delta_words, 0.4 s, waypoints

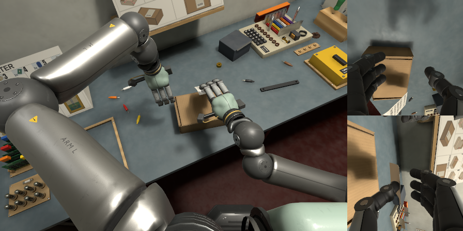R 65 562 430, -35 28 89, -12 -96 26, 18, tips 0 -19 145, 23 17 147, 0 17 147, -23 17 146. L -97 595 466, 11 98 14, -18 -12 98, 70, tips 0 45 145, 23 -42 147, 0 -43 147, -23 -42 147. Base. Camera 763, -9 85 51, 99 11 0

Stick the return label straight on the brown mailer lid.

R right 1 down 10 away 1 open 1t500500499i500500500m500499500r500500500 L right 0 open 1t500500500i500500500m500500500r500500500
